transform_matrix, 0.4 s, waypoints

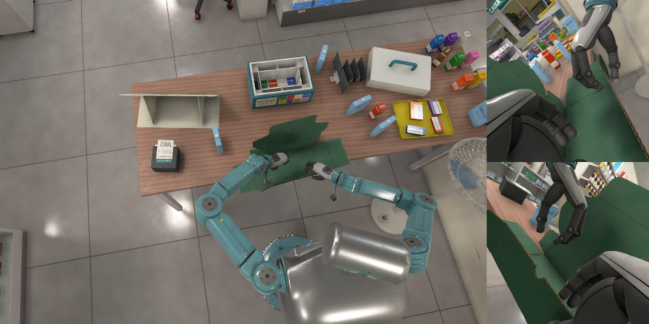R 468 -66 850, 16 26 -95, 79 54 28, 30, tips 16 25 125, 21 69 126, 4 69 126. L 520 77 880, 0 -13 -99, -43 90 -11, 30, tips 15 -24 124, 21 -70 125, 4 -69 125. Base. Camera 134 309 2278, 29 -5 -96, -15 -99 0
right matrix: -0.591 0.791 0.157 0.468 0.797 0.542 0.265 -0.066 0.124 0.282 -0.951 0.850; gripper: 0.030; thumb: 0.016 0.025 0.125; index: 0.021 0.069 0.126; middle: 0.004 0.069 0.126
left matrix: -0.903 -0.430 0.000 0.520 -0.426 0.896 -0.126 0.077 0.054 -0.114 -0.992 0.880; gripper: 0.030; thumb: 0.015 -0.024 0.124; index: 0.021 -0.070 0.125; middle: 0.004 -0.069 0.125
base: 0.000 0.000 0.000

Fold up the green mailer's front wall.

right matrix: -0.471 0.868 0.158 0.467 0.854 0.403 0.329 -0.073 0.221 0.290 -0.931 0.845; gripper: 0.029; middle: 0.004 0.069 0.125
left matrix: -0.617 -0.784 0.073 0.483 -0.767 0.578 -0.279 0.080 0.177 -0.228 -0.957 0.881; thumb: 0.016 -0.024 0.124; middle: 0.005 -0.069 0.125
